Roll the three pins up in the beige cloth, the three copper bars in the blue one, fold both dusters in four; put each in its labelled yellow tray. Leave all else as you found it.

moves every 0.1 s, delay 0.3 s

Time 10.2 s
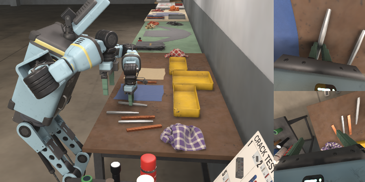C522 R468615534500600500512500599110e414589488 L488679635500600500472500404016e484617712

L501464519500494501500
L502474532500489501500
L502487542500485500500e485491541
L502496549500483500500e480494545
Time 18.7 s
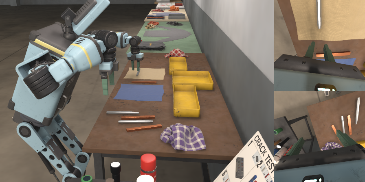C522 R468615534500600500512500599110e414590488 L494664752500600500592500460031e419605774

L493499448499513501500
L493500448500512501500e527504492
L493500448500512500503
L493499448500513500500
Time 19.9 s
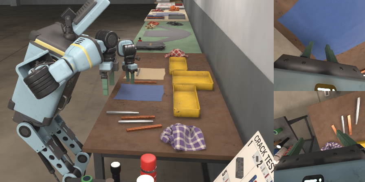C522 R468615534500600500512500599110e414590488 L485663684500600500557500418041e454612758

L493500448500512500500e532502454
L493499448500512500500e529500452
L493499448499512500500e524501450
L493499447499513500500e521501449
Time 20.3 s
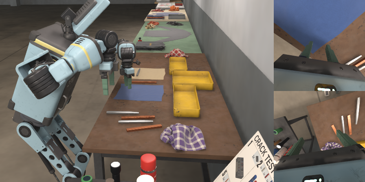C522 R468615534500600500512500599110e414590488 L482663661500600500540500409044e471615740

L493499448500513500504e517500448
L493500448500512500500e513500447
L493499448499512500500
L493500448499513500500
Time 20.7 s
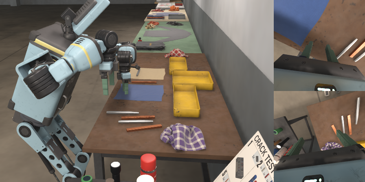C522 R468615534500600500512500599110e414589488 L479663638500600500522500403044e482615719

L493499450500512500500
L494499459500510500500
L496499470499507500503
L498500485
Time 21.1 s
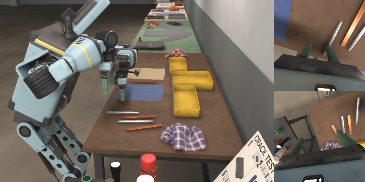C522 R468615534500600500512500599110e414589488 L476662616500600500504500400048e487615695

L499500496499501500500
L500500500
hold
hold
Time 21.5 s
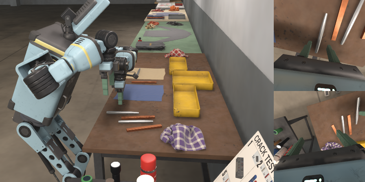C522 R468615534500600500512500599110e414589488 L474662605500600500496500400051e486615682

hold
L500508500500500500495
L500518499500500500488
L500529499e498512499
L500534499500501499497
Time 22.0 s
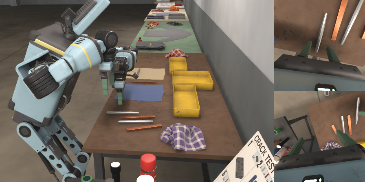C522 R468615534500600500512500599110e414589488 L474662605500600500495500400051e486615682

L500531499
L500523499
L500512499500500500500
hold
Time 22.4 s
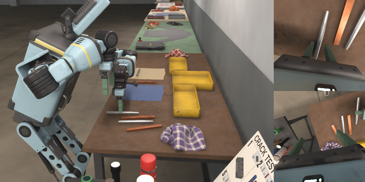C522 R468615534500600500512500599110e414589488 L474675605500600500494500400036e485620682

hold
hold
L500500500500500500464
hold
hold
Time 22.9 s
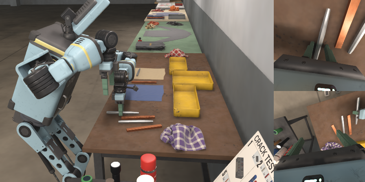C522 R468615534500600500512500599110e414589488 L474679604500600500494500400036e485624682

hold
hold
hold
hold
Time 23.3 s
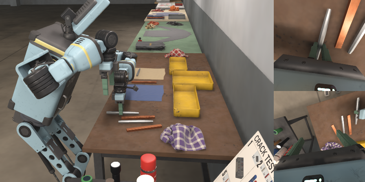C522 R468615534500600500512500599110e414589488 L474679604500600500494500400016e485624682

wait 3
L500489501500499500500
L501478504500498500500
L503467511500496500500
L504464521500494500500
L506474534500491500500e504485533
L508488545500489501500e501493544
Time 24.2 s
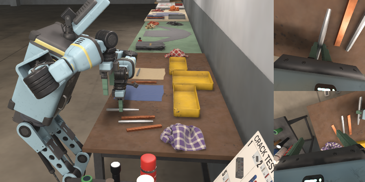C522 R468615534500600500512500599110e414589488 L475673606500600500496500400016e485622682

L509497550500488501500e498498550
L508499549500488500500e494500550
L508499549501488500500e491499549
L509499549501488500500e487499549
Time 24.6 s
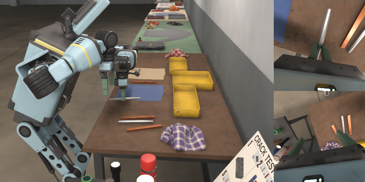C522 R468615534500600500512500599110e414589488 L477664622500600500511500401016e486616696

L509500550500488500500e483499550
L509499550500489500500e480497549
L508500550501489500500e478497545
L508499549501488500500e475496543
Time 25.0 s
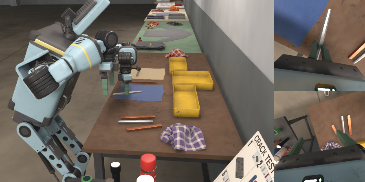C522 R468615534500600500512500599110e414590488 L481664643500600500529500404016e482616718

L508499548500488500500e471496543
L509500549500488500500e468496541
L509500550500488500500e467495537
L509499550500488500500e465494535
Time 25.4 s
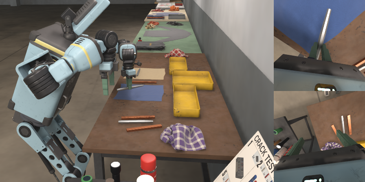C522 R468615534500600500512500599110e414590488 L485664665500600500545500411016e472615739

L508499549500489500500e466494529
L508499549501489500500e467493525
L508499550501488500500
L509499549500488500500
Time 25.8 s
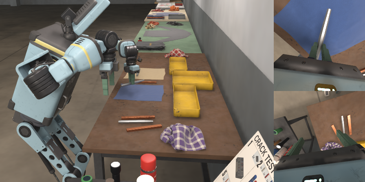C522 R468615534500600500512500599110e414590488 L489664686500600499560500420016e457613755

L509499549500488500500
L508499549500488500500
L508499549500488500500
L508499549500489500500
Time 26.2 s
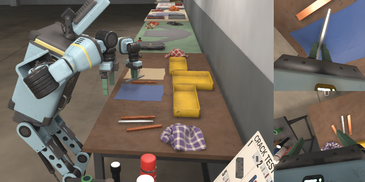C522 R468615534500600500512500599110e414589488 L492665708500600500573500432016e443610765

L509499549501489500500
L509499549501488500500
L509499549500488500500
L508499549500488500500
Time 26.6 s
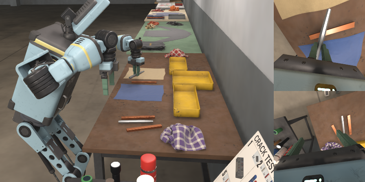C522 R468615534500600500512500599110e414589488 L495665727500600499583500444016e431608770

L508499550500488500500
L509499549501488499500
L509499549501488499500
L508500549500489500500
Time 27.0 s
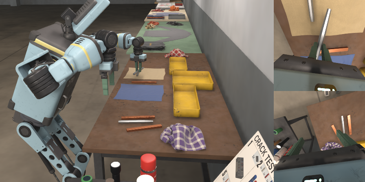C522 R468615534500600500512500599110e414589488 L499665751499600499592500462016e425607772

L508504548500489500500
L509509545501490500500
L507513534501493500500
L505514522501496500500
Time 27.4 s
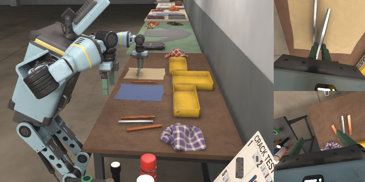C522 R468615534500600500512500599110e414589488 L503665772500600499598500478016e425607772

L503509510
L501503503500499499500
hold
L499499500500500500500
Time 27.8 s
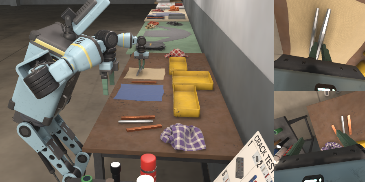C522 R468615534500600500512500599110e414589488 L506671786499600500599501488016e429609771

L500500499
L500509499
L500518498
L500514499
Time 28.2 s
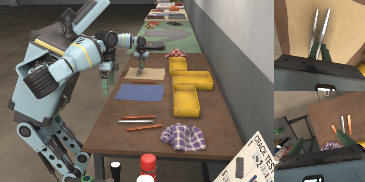C522 R468615534500600500512500599110e414589488 L506671786500600500599500488016e429609771

hold
L500499500
hold
L500500500
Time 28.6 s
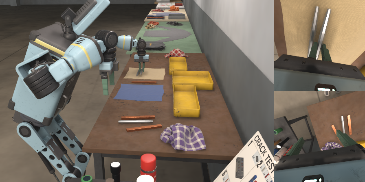C522 R468615534500600500512500599110e414589488 L506676786500600500599500488016e430611771

L500501500
L500501499
L500501499
L500502500
L500502500
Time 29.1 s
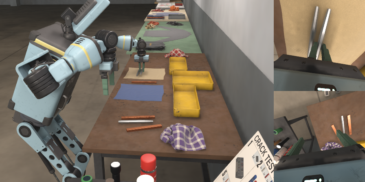C522 R468615534500600500512500599110e414589488 L506677786500600500599500488016e430611771

L500502500
L500502500
L500502500
L500502500
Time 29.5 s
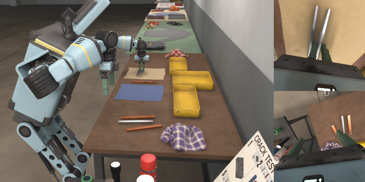C522 R468615534500600500512500599110e414589488 L506678785500600500599500488016e430611771

L500502500
L500502500
L500502500
L500502500
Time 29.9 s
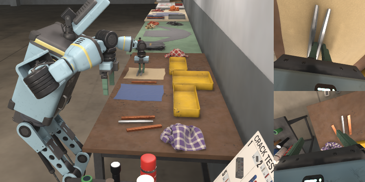C522 R468615534500600500512500599110e414589488 L506679785500600500599500488016e430611771

L500499500
hold
hold
hold
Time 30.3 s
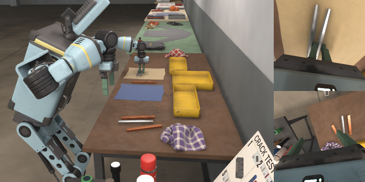C522 R468615534500600500512500599110e414589488 L506680785500600500599500488016e431611771

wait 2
L500500500500500501515
L500500499500500501506
hold
L500500500
hold
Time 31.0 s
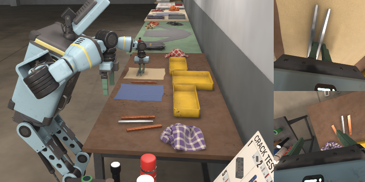C522 R468615534500600500512500599110e414589488 L506680785499600500599501488016e431611770

hold
hold
L500489500
L500477499500500499500
L499466494500501499500
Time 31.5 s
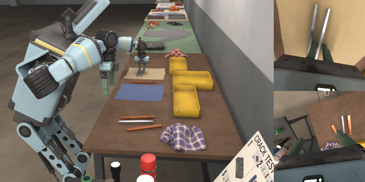C522 R468615534500600500512500599110e414589488 L506680785499600500599501488022e431612770

L499462486500503499500
L498472471500506500500
L497487457500509500503
L497497450500510500500
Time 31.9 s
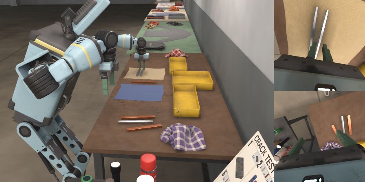C522 R468615534500600500512500599110e414589488 L506671784500600500599500488022e429610771

L497499449500510500500
L497500449500510501500
L497501449500511501500
L497500449500511500500
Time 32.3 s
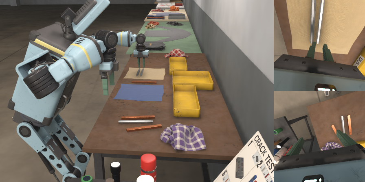C522 R468615534500600500512500599110e414589488 L505663768501600500597499476025e427608772

L497500449499510500503
L496500449499510501500e516504494
L497501449499510501500e520503492
L497500449500510500500
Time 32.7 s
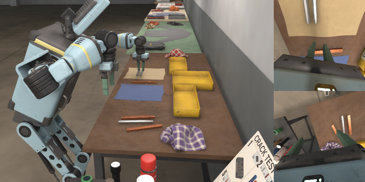C522 R468615534500600500512500599110e414589488 L504663746501600501592500461025e430609771

L497500449500510500500
L497499450500510500500
L497500450499510500503
L497500449499510500500
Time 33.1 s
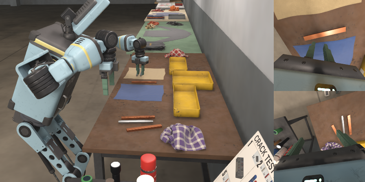C522 R468615534500600500512500599110e414589488 L502663724500600500585500448028e438611768

L497500449500510500500e531505478
L497500449500510500500
L497499450500510500500
L497500449500511500500
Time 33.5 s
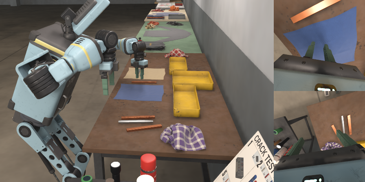C522 R468615534500600500512500599110e414589488 L501663702500600500576500435031e450615761

L497500449500510500503
L497500449499510500500
L497500450499510500500e526502462
L496500449500510500500e525500459
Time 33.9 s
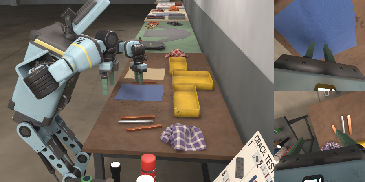C522 R468615534500600500512500599110e414589488 L500663680501600500565500424031e464618748

L496499449500510500500
L497499449500510500500
L497500450500510500503
L497500449499510500500
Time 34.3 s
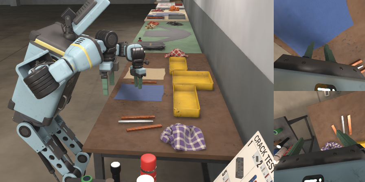C522 R468615534500600500512500599110e414589488 L498663658501600500553500415034e476619731

L497499449499510500500
L497499449500511500500e508495452
L497500449500510500500e505494452
L497500449499510500500e502495452
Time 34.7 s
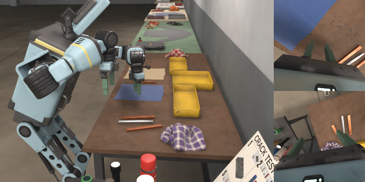C522 R468615534500600500512500599110e414589488 L497662636500600500540500408037e484620711

L497500450499510500503
L497499450499510499500
L496500449500510499500
L496500449500510500500
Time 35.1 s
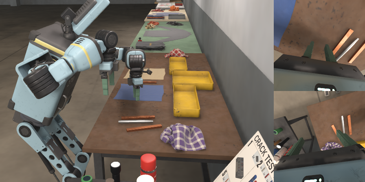C522 R468615534500600500512500599110e414589488 L495662613500600500525500403037e486618690

L497500451499510500500
L498499460499508500500
L498499471500506499500
L499500485
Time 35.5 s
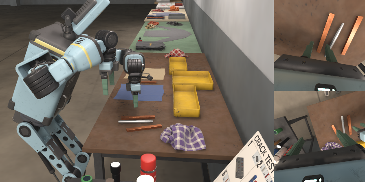C522 R468615534500600500512500599110e414589488 L494662591500600500510500401040e483616668

L500500496499501500500
hold
hold
L500509499e500501500
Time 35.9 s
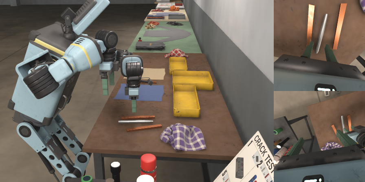C522 R468615534500600500512500599110e414589488 L493662578500600500501500400040e478614654

L500519499500500500496
L500529499
L499534498
L499531498
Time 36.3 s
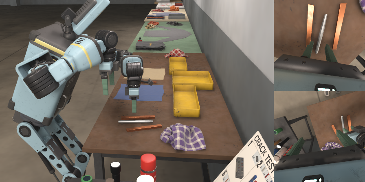C522 R468615534500600500512500599110e414589488 L493663578500600499501499400040e478615655

L499522499501500499500
L500511499
L500504500
hold
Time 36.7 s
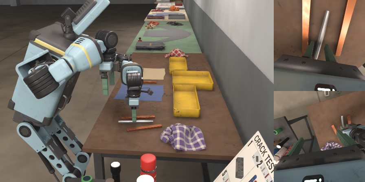C522 R468615534500600500512500599110e414589488 L493676578500600500501500400036e476621654

hold
L500500500499500500464
hold
hold
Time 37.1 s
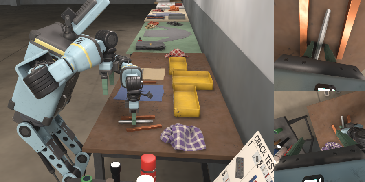C522 R468615534500600500512500599110e414589488 L493679577500600500501500400036e476623653

hold
hold
hold
hold
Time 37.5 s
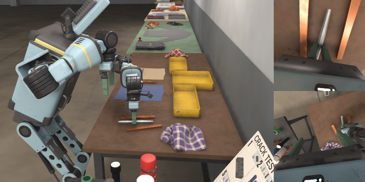C522 R468615534500600500512500599110e414589488 L493679577501600500501500400016e476623654

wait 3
L500489500
L500477502501499500500
L500465510501497500500e509481509
L500461520500496501500e514480520
L501471533500493501500
L502486545500490500500
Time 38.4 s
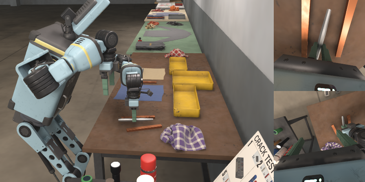C522 R468615534500600500512500599110e414589488 L493675578501600500502500400016e477621654

L502496552500489500500
L502499553500490501500
L502499552501490501500e507504550
L502499551501490501500e504502549
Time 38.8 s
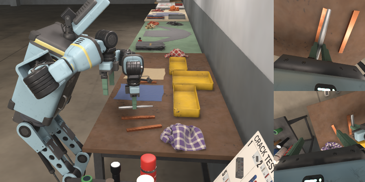C522 R468615534500600500512500599110e414589488 L493663591500600500512500401016e483616668

L502499552501490500500e501502550
L502500552500490500500e497503550
L502500552500490500500e494502550
L502499551500490501500e491501549
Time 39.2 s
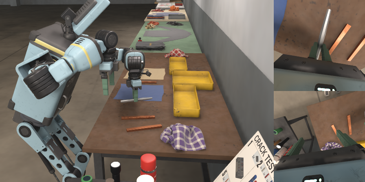C522 R468615534500600500512500599110e414590488 L494663613500600500527500404016e486619690

L502500552501489501500e488501548
L502499552501489500500e484500548
L502499552500490500500e481499547
L502499551500490500500e479497546
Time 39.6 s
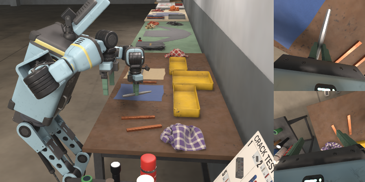C522 R468615534500600500512500599110e414590488 L495663633500600500539500408016e484620712

L502500551500490500500e476497544
L502498550500490500500e474496541
L502498551501490500500e472494539
L502499551501490500500e470494536
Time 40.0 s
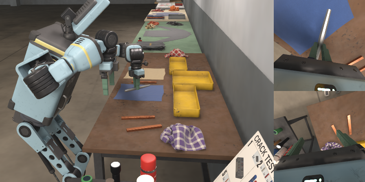C522 R468615534500600500512500599110e414590488 L496663658500600500555500416016e475619732

L502499550500490500500e468493534
L502499551500490501500e467492531
L502499552500490501500
L503498551500490500500
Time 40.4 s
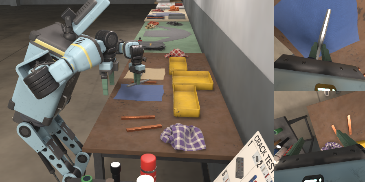C522 R468615534500600500512500599110e414590488 L497663680500600500567500425016e463617749

L502499551501490500500
L502499551501490500500
L502499551500490500500
L502498551500490500500
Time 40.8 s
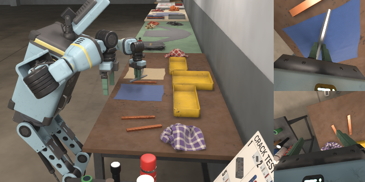C522 R468615534500600500512500599110e413589488 L498662702499600500577500436016e448614762

L502498551500490500500
L502499551501490500500
L502499550501490500500
L503499551500490499500
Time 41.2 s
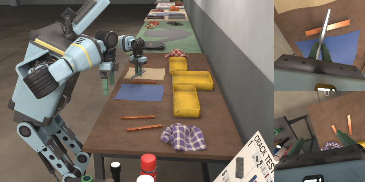C522 R468615534500600500512500599110e413589488 L499662725499600500586501449016e435611769

L502499551500490499500
L502498551500490500500
L502498551500490500500
L503500551501490500500
